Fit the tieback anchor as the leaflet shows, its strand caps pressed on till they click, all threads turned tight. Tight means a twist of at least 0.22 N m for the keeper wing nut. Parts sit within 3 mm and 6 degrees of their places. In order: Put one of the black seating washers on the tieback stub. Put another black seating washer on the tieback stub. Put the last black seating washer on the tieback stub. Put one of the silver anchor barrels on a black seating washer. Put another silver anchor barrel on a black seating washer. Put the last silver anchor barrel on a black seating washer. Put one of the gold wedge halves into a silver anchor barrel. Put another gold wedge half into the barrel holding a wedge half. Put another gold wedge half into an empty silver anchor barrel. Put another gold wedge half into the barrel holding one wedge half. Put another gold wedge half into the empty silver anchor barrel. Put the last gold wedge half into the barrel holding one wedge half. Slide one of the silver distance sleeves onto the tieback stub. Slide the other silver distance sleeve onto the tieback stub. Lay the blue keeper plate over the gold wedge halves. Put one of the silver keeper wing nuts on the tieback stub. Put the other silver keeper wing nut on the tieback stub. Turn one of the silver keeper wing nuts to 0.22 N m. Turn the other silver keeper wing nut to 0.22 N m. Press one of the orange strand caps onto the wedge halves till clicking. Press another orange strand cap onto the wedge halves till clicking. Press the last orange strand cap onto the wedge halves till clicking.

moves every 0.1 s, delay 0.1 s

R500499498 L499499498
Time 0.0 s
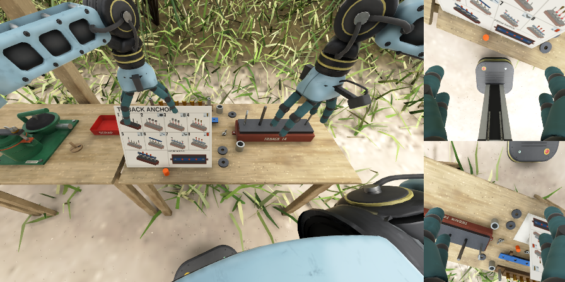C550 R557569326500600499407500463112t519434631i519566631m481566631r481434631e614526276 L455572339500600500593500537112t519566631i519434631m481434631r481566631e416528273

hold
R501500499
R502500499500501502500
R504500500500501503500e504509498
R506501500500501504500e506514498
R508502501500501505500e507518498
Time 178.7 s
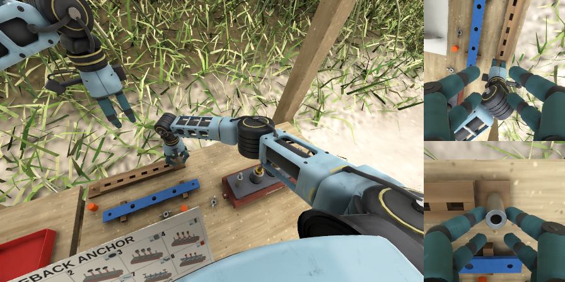C550 R460651348500600500593500537018t519484632i519518632m481516632r481485631e528576317 L439570331500600500445500583032t519524631i519476631m481476631r481524631e403529265

Rt500507498i500491497m500493498r500505498
Rt500516495i500481492m500483492r500516493
Rt500521491i500472486m500476486r500524487
R501497498t500520490i500469484m500479487r500521487
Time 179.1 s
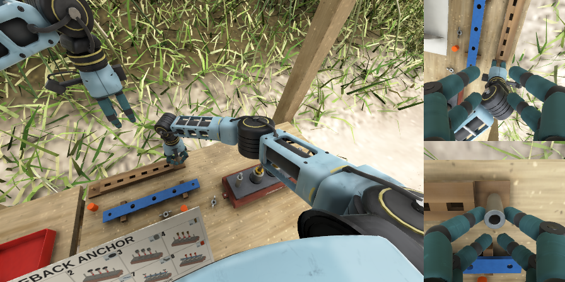C550 R460651348500600500593500537016t519485631i519517632m481506628r481494628e528576317 L439570331500600500445500583032t519524631i519476631m481476631r481524631e403529264

R501492498t500517493i500473487m500486492r500515492
R501476499t500510496i500481492m500494497r500506497
R504460499500501500500t500508497i500484494m500497498r500503498
R517457501500505500500
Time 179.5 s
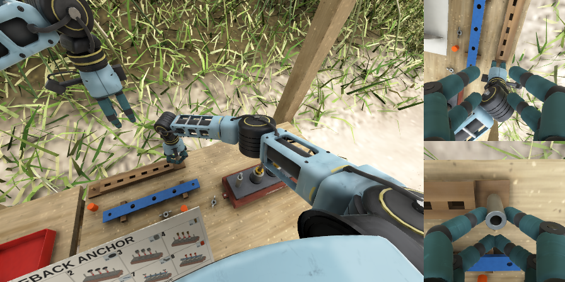C550 R460647347500600500593500537016t519485631i519517632m481506628r481494628e530573319 L439570331500600500445500583032t519524631i519476631m481476631r481524631e403529264

R534465505500510500500t500511496i500481493m500493497r500507497
R555474510500516500500t500513495i500478491m500490495r500510495
R569480513499521500500t500515494i500476489m500488494r500512494
R578482514499525500500t500517493i500473487m500485492r500514492
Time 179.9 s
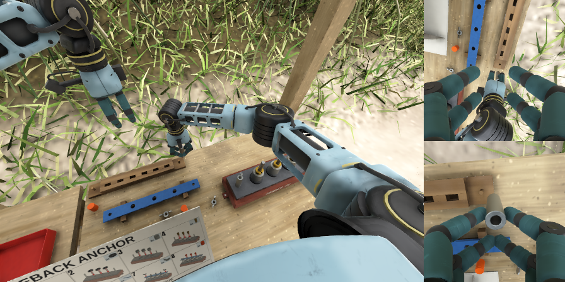C550 R472635350500600501597500525016t519485631i519517632m481506628r481494628e547569324 L439570331500600500445500583032t519524631i519476631m481476631r481524631e403529264

R580482514499527500500t500518492i500471485m500483490r500517490
R581482514499527500500t500519492i500469484m500482490r500518490
R581482513499527499500
R581482510499527499500
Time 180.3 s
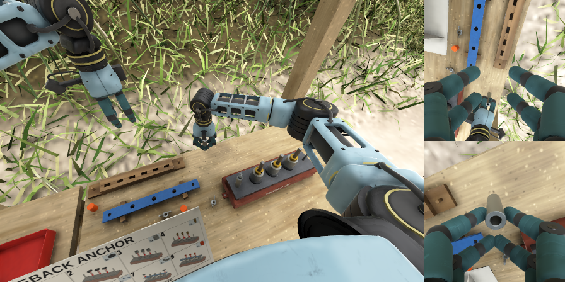C550 R499629355499600500600501494015t519486631i519517632m481505628r481495628e571566322 L439570331500600500445500583032t519524631i519476631m481476631r481524631e403529264

R581483506499527499500
R582483502500527500500
R582483497500527500500
R582483491499527499500
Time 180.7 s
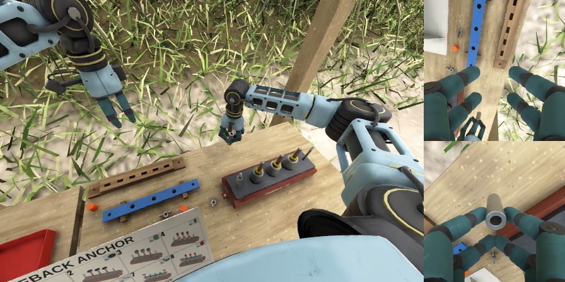C550 R526624358499600501593501464015t519486631i519517632m481505628r481495628e592562313 L439570331500600500445500583032t519524631i519476631m481476631r481524631e403529264

R581484486499527499500
R580484484499527499500
R580484482499527499500
R580484481499527500500
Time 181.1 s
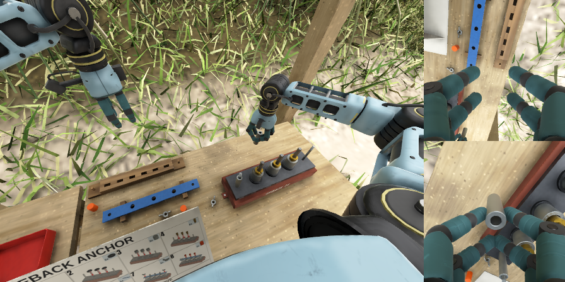C550 R553618354499600500578501437015t519486631i519517632m481505628r481495628e608556297 L439570331500600500445500583032t519524631i519476631m481476631r481524631e402529264

R580484481500527500500
R578484481500527499500
R574485482499526499500
R564487485499522499500e512490463
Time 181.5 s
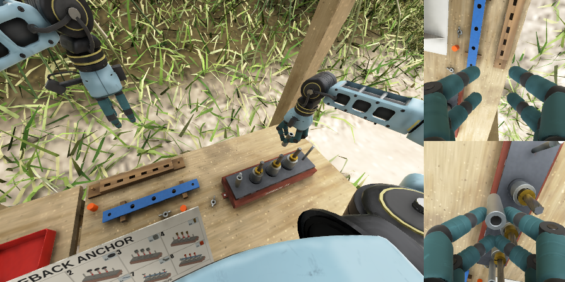C550 R580613349499600501554501416015t519486631i519517632m481505628r481495628e617549280 L439570331500600500445500583032t519524631i519476631m481476631r481524631e402529265

R551489488500517499500
R532493492500511499500
R515496495
hold
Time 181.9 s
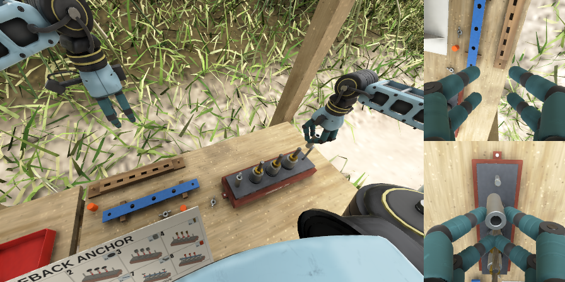C550 R596610346500600500537500407015t519486631i519517632m481505628r481495628e619547272 L438569331500600500445500583032t519524631i519476631m481476631r481524631e402529265

hold
hold
hold
hold
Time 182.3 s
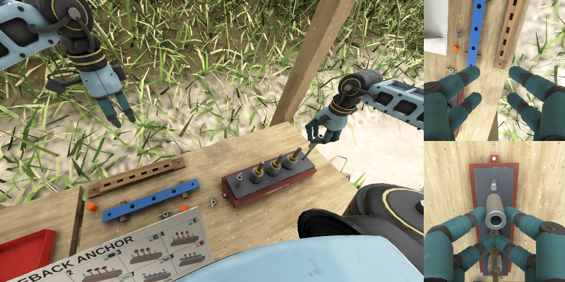C550 R596610345500600500536500407015t519486631i519517632m481505628r481495628e619547272 L439569331500600500445500583032t519524631i519476631m481476631r481524631e402529265

hold
R498498498
hold
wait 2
R507499502498500499500
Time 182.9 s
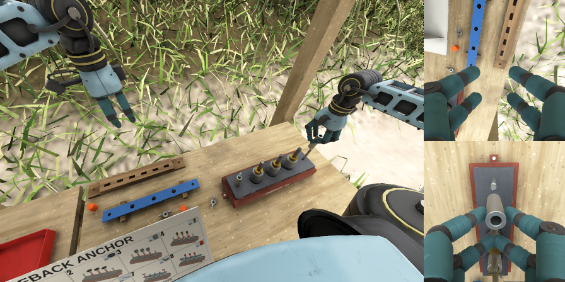C550 R596610345500600500536500407015t519486631i519517632m481505628r481495628e619547272 L439569331500600500445500583032t519524631i519476631m481476631r481524631e402529265

R513500506497500499500
R513501506497500499500
R508502504
R502503501
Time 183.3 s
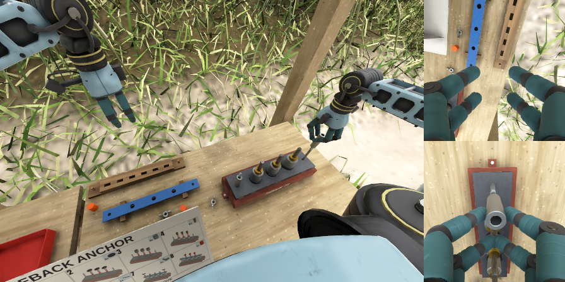C550 R600610347501600497536497407015t519486631i519517632m481505628r481495628e619548275 L439569331500600500445500583032t519524631i519476631m481476631r481524631e402529265

R500503499
R499505498
R499506498
hold
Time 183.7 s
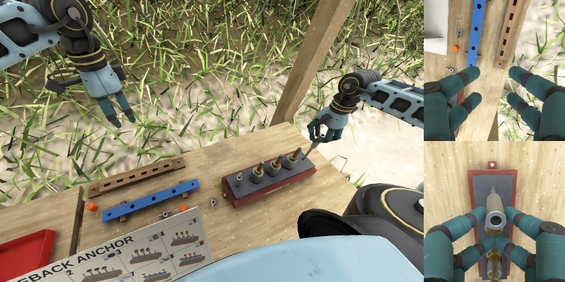C550 R600612347501600497536497407015t519486631i519517632m481505628r481495628e619548275 L439569331500600500445500583032t519524631i519476631m481476631r481524631e402529265

hold
hold
hold
R500513498
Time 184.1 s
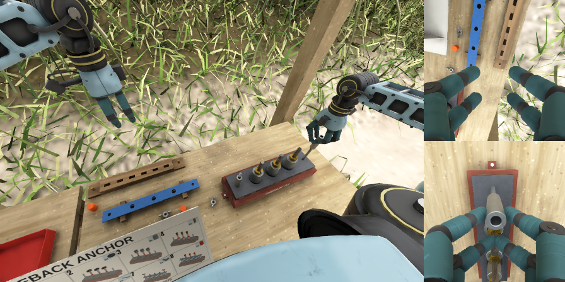C550 R600613347501600497536497407015t519486631i519517632m481505628r481495628e619548275 L439569331500600500445500583032t519524631i519476631m481476631r481524631e402529265

R500527499
R499540499
R499545499
R499542498
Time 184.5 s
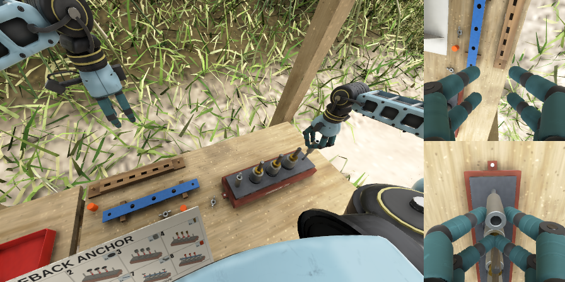C550 R600625348501600496536496407015t519486631i519517632m481505628r481495628e618549278 L439569331500600500445500583032t519524631i519476631m481476631r481524631e402529265

R499534498
R499525498
R499518498
R499510498
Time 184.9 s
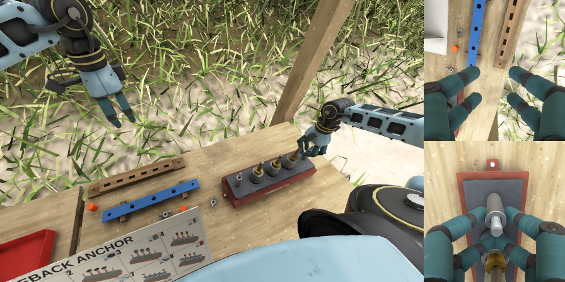C550 R600636347501600497536496407015t519486631i519517632m481505628r481495628e617550281 L439569331500600500445500583032t519524631i519476631m481476631r481524631e402529265

hold
hold
hold
hold
Rt500509496i500483493m500491495r500509495
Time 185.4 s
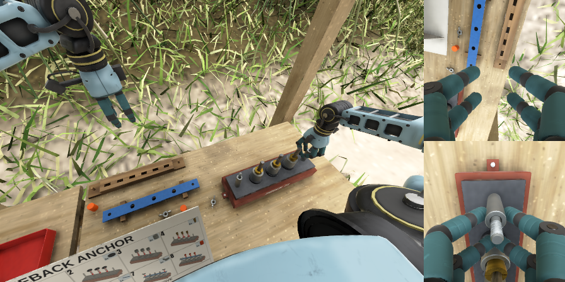C550 R600637348501600497536497407015t519486631i519517632m481505628r481495628e617551281 L439569331500600500445500583032t519524631i519476631m481476631r481524631e402529265

Rt500499500i500499500m500501500r500501500
Rt500498500i500502500m500502500r500498500
R499496499t500497500i500504500m500504500r500496500
R499480499t500490500i500510499m500512501r500486501
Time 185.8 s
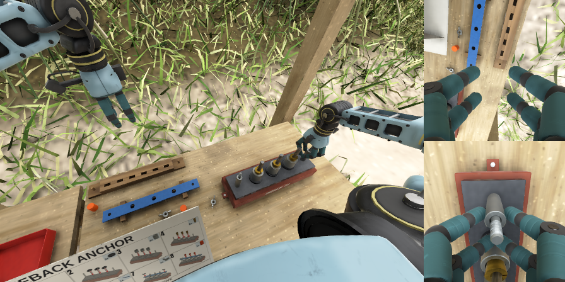C550 R600637347501600497536497407020t519483631i519520632m481508628r481493628e617551281 L439569331500600500445500583032t519524631i519476631m481476631r481524631e402529265

R500460499t500477500i500521499m500526503r500473503
R500439498t500469500i500529499m500536503r500463503
R500426498t500470500i500530500m500537502r500463502e505495484
R499418498i500520500m500526500r500474500
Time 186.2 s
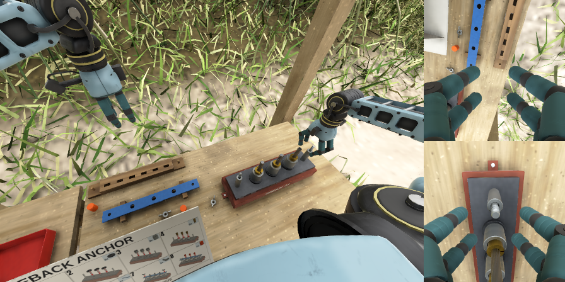C550 R600620347501600497536497407078t519452632i519546632m481541632r481458632e618548276 L439569331500600500445500583032t519524631i519476631m481476631r481524631e402529265

R496417497m500515499r500485499
R482425494500500500500
R464439489
R445468485
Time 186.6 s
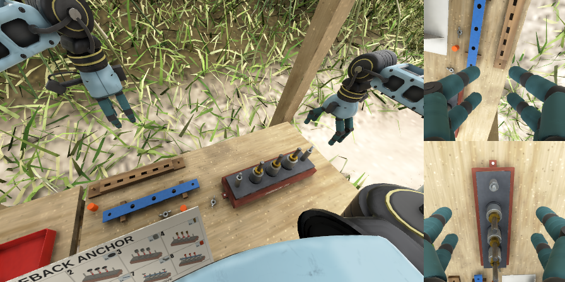C550 R595595346501600498536498407097t519443631i519556632m481556631r481444631e619547275 L439570331500600500445500583032t519524631i519476631m481476631r481524631e402529265

R432496481
R425517479
R423526478
R422530478
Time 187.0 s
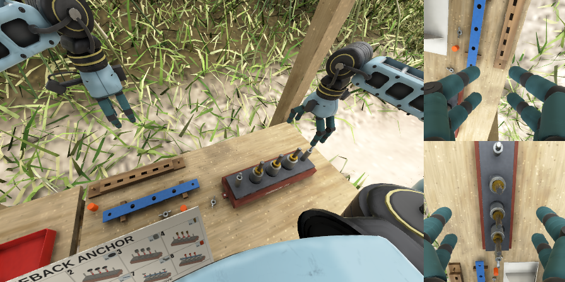C550 R572597340502600498536497407097t519443631i519556632m481556631r481444631e617549281 L439570331500600500445500583032t519524631i519476631m481476631r481524631e402529265

R422531478500500502500
R422531478
R422531478
R422530478e465523550
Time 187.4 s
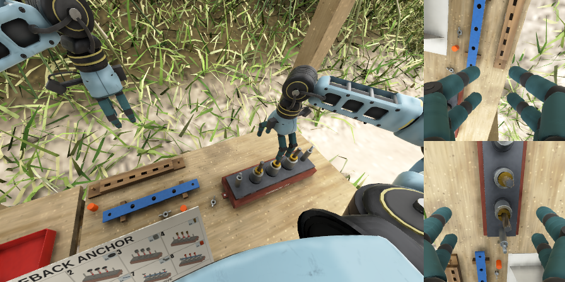C550 R546607334502600498536498407097t519443631i519556632m481556631r481444631e610554295 L439570331500600500445500583032t519524631i519476631m481476631r481524631e402529265

R422531478e456524551
R422530479501499501500e449526549
R422530478e442528545
R422530478e436527540
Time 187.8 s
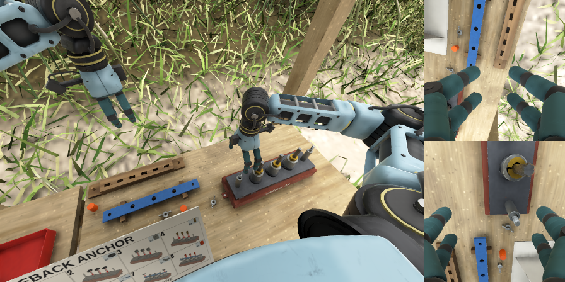C550 R520618327502600498537498407097t519443631i519556632m481556631r481444631e594563311 L439570331500600500445500583032t519524631i519476631m481476631r481524631e403529265

R422531478
R422531478501500501500
R422531478
R422531478
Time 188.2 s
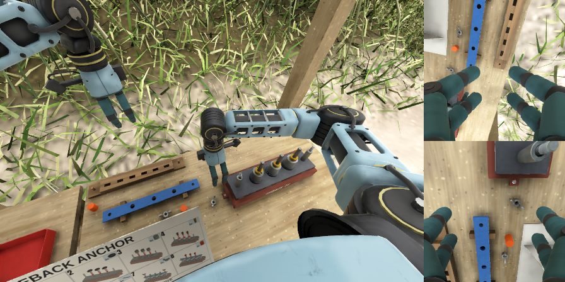C550 R495628320502600498537498407097t519443631i519556632m481556631r481444631e570572321 L439570331500600500445500583032t519524631i519476631m481476631r481524631e403529265

R423531478501500502500
R423531478
R423531478
R423530479
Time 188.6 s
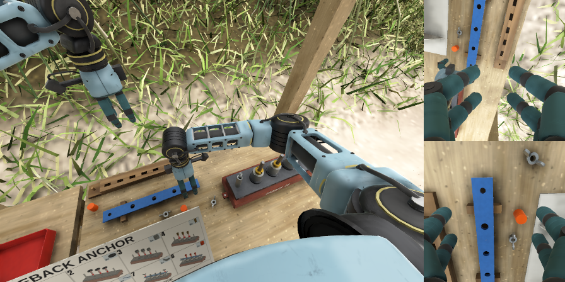C550 R469639314501600498537498407097t519443631i519556632m481556631r481444631e544579320 L439570331500600500445500583032t519524631i519476631m481476631r481524631e403529265

R424530479502500502500
R430527480
R439524482
R460516488
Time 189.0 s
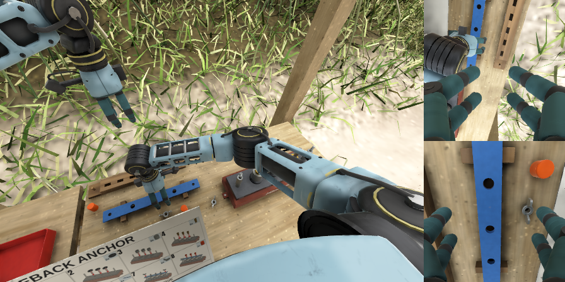C550 R445649307501600499536499407097t519443631i519556632m481556631r481444631e520582310 L439570331500600500445500583032t519524631i519476631m481476631r481524631e403529265

R479507493
hold
hold
hold
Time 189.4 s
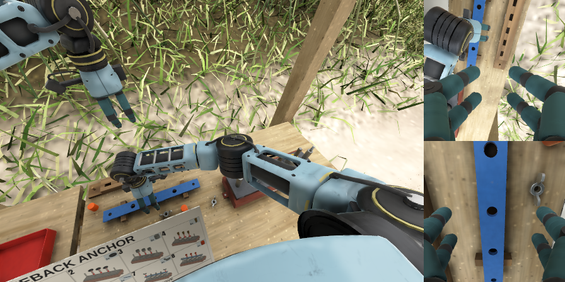C550 R440651306500600500536500407097t519443631i519556632m481556631r481444631e515582307 L439570331500600500445500583032t519524631i519476631m481476631r481524631e403529265

hold
hold
hold
R502500500
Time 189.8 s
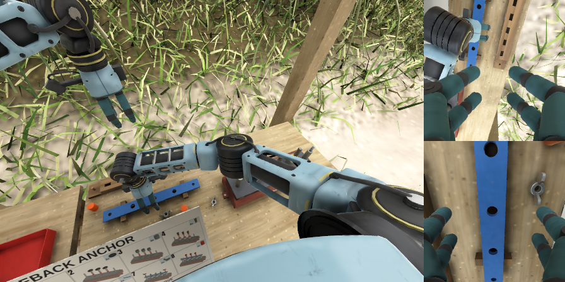C550 R440651306500600500536500407097t519443631i519556632m481556631r481444631e515582307 L439570331500600500445500583032t519524631i519476631m481476631r481524631e403529265

hold
hold
R502500500
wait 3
R501508501t499512500i500489500m500488500r500511500
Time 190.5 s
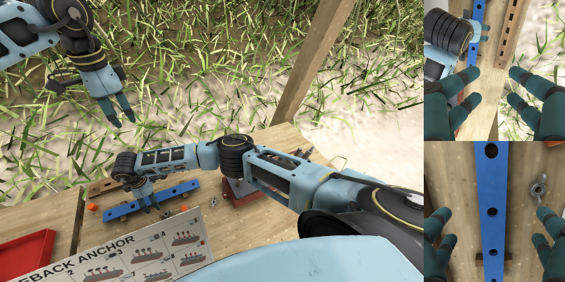C550 R440651306500600500536500407097t519443631i519556632m481556631r481444631e515582307 L439570331500600500445500583032t519524631i519476631m481476631r481524631e403529265

R500517502
R500524501t500511500i500490500m500489500r500511500
R501525500t500511500i500490500m500489500r500511500
R501521500501500500500t500512500i500490500m500489500r500511500
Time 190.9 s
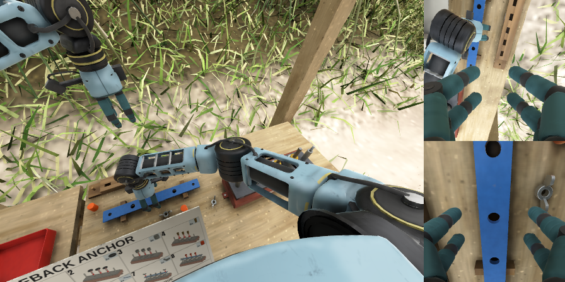C550 R440658307500600500536500407071t519457631i519545632m481543631r481456631e514584304 L439570331500600500445500583032t519524631i519476631m481476631r481524631e403529265

R501515500t500511500i500490500m500489500r500511500
R501508500t500512500i500489500m500488500r500511500
Rt500512500i500489500m500488500r500512500
Rt500505500i500488500m500489500r500512500
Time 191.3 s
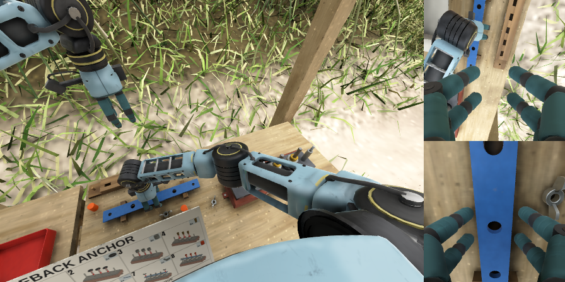C550 R440662307500600500536500407044t518472631i519532632m481530632r481469632e513585302 L439570331500600500445500583032t519524631i519476631m481476631r481524631e403529265

Rt500501500i500494500m500494500r500506500
Ri500497499m500499499r500501499
Rt500512497i500485496m500484496r500515496
R501500499t500522493i500471489m500470489r500530489
R501499499t500528489i500461482m500460481r500539481
R501498499t500527489
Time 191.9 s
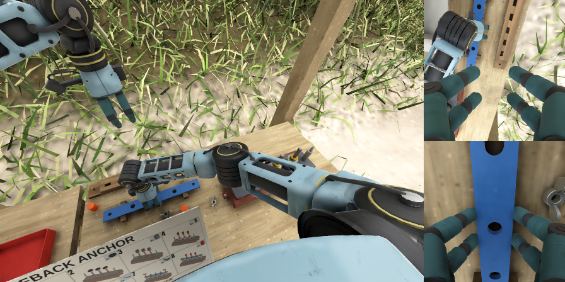C550 R440662307500600500537500407035t518475631i519527631m481526631r481475631e513585302 L439570331500600500445500583032t519524631i519476631m481476631r481524631e403529265

R503494500i500462482
R512485504
R524476511
R540469520
R554463528
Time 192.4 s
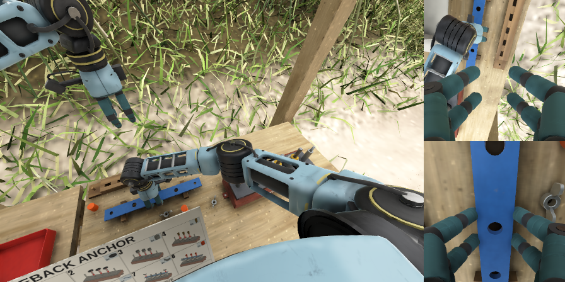C550 R444658309500600501536500407035t518475631i519527631m481527631r481475631e522584309 L439570331500600500445500583032t519524631i519476631m481476631r481524631e404528264

R562463532
R565464534
R565467534
R566467534499500499500
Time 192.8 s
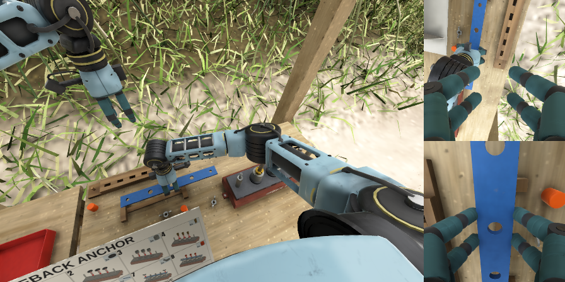C550 R464647320499600501536501407035t518475631i519527631m481527631r481475631e543580319 L439570331500600500445500583032t519524631i519476631m481476631r481524631e403528264

R566468532
R568468530
R569469526
R570468522
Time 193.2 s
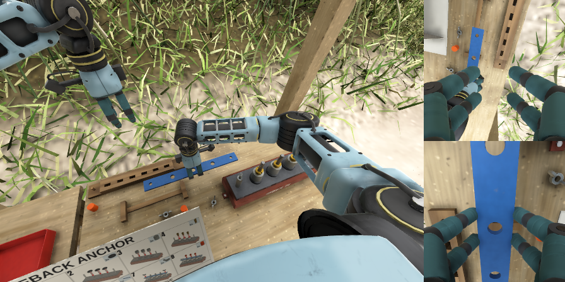C550 R486638331500600500537500407035t518475631i519527631m481527631r481475631e565573321 L439570331500600500445500583032t519524631i519476631m481476631r481524631e403528264

R572469517
R573469512
R574470508
R574470505
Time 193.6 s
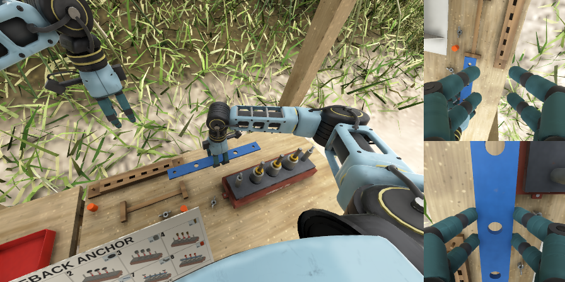C550 R510629337499600500537500407035t518475631i519527631m481527631r481475631e587566315 L439570331500600500445500583032t519524631i519476631m481476631r481524631e403528264

R574470504
R574470503
R573470503
R573471503
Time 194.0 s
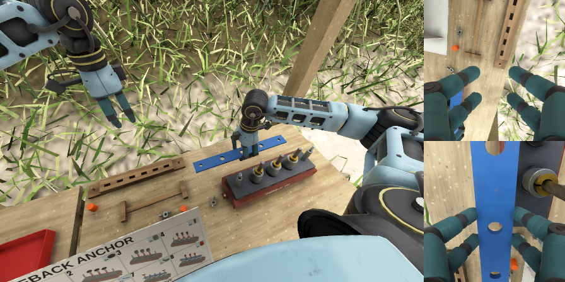C550 R535620339500600500537501407035t518475631i519527631m481527631r481475631e605558301 L439569331500600500445500583032t519524631i519476631m481476631r481524631e402529264

R569474503
R562479502
R544491501
R526503500
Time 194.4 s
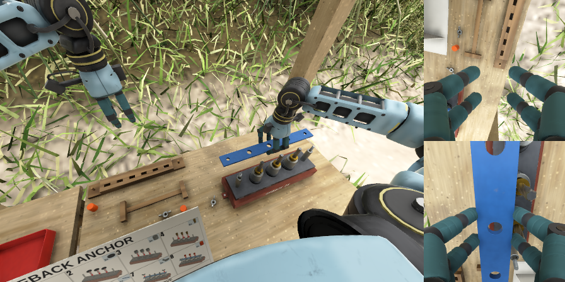C550 R558613341500600500537500407035t518475631i519527631m481527631r481475631e614552287 L439569331500600500445500583032t519524631i519476631m481476631r481524631e402529264

R511506499
hold
hold
R500497498
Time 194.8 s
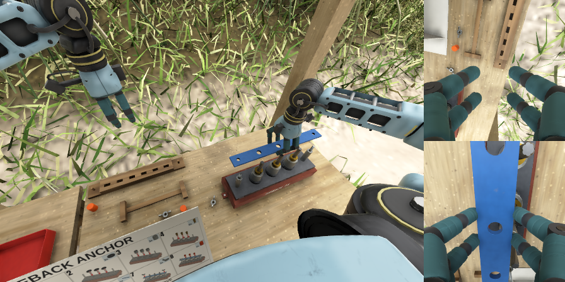C550 R562616341500600500537500407035t518475631i519527631m481527631r481475631e615551285 L439570331500600500445500583032t519524631i519476631m481476631r481524631e402529264

hold
hold
R504496483
R508496470501499501500
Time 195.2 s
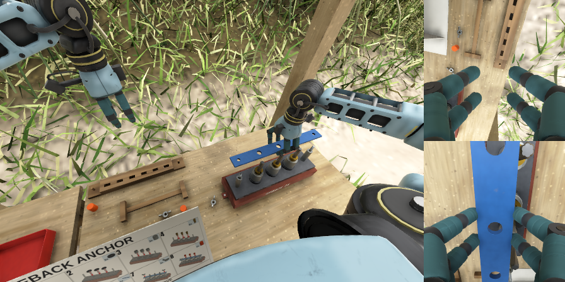C550 R562616341500600500537500407035t518475631i519527631m481527631r481475631e615551285 L439569331500600500445500583032t519524631i519476631m481476631r481524631e402529264

R508497470
R504498481
R501500492
R499502498
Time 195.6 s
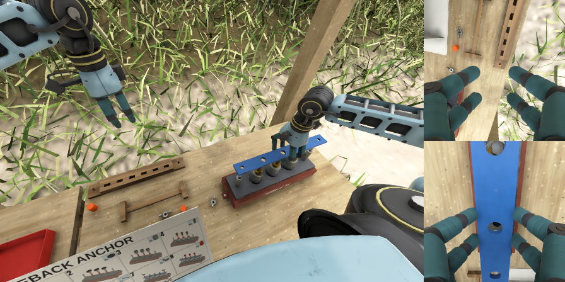C550 R565616333499600501538502407035t518475631i519527631m481527631r481475631e618548278 L439569331500600500445500583032t519524631i519476631m481476631r481524631e402529265

R499502500
R499502499
R499502497
R499502497
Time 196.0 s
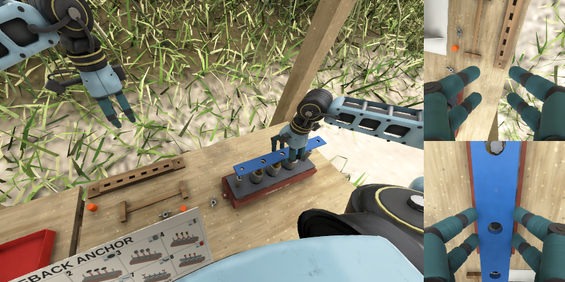C550 R565618333499600501537501407035t518475631i519527631m481527631r481475631e618548278 L439570331500600500445500583032t519524631i519476631m481476631r481524631e402529264

R499501498
hold
hold
hold
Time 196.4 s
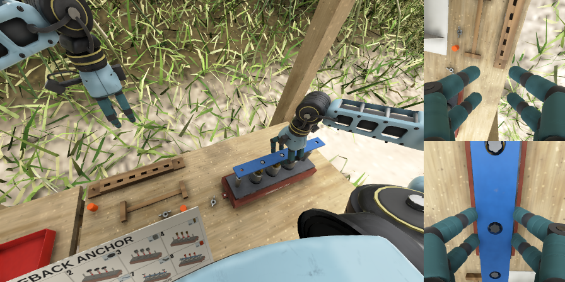C550 R565620333499600501538501407035t518475631i519527631m481527631r481475631e618548279 L439570331500600500445500583032t519524631i519476631m481476631r481524631e402529264

hold
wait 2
R499496497
R498495497
hold
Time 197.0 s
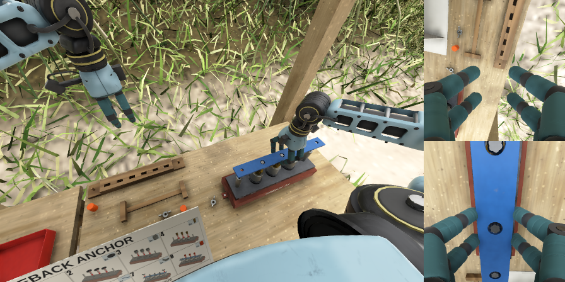C550 R565620333499600501538501407035t518475631i519527631m481527631r481475631e618548278 L439570331500600500445500583032t519524631i519476631m481476631r481524631e402529264

hold
R499496498
Rt500525490i500461481m500460480
hold
R499497498
R499501498
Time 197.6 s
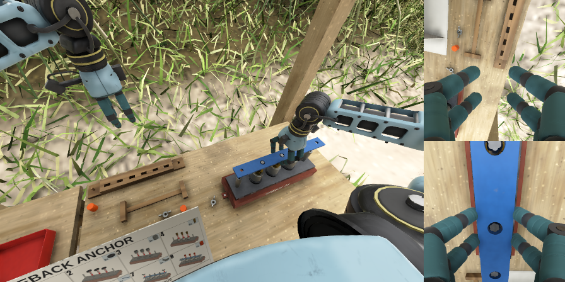C550 R565619333499600501537501407035t518475631i519527631m481526631r481475631e618548278 L439570331500600500445500583032t519524631i519476631m481476631r481524631e402529264

R499506498
R500508498
R500507498
R499505498
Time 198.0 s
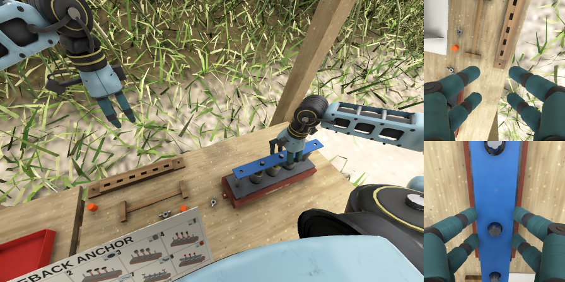C550 R565623333499600501537501407035t518475631i519527631m481526631r481475631e617549279 L439570331500600500445500583032t519524631i519476631m481476631r481524631e402529264

R499503498
R499502498
R499502498
hold
